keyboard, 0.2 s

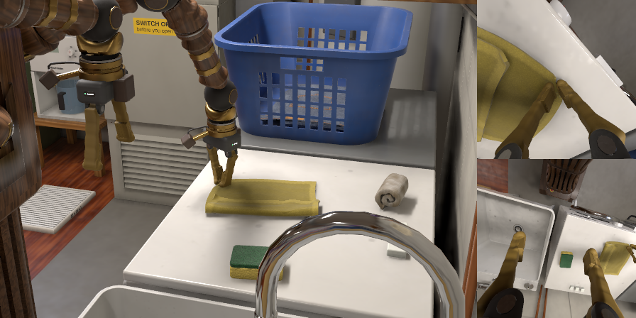R -209 401 922, 0 100 0, 28 0 96, 100. L -43 654 1314, 0 100 0, -67 0 75, 3. Camera 670, 0 42 91, 100 1 0

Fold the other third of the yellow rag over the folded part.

L> z2
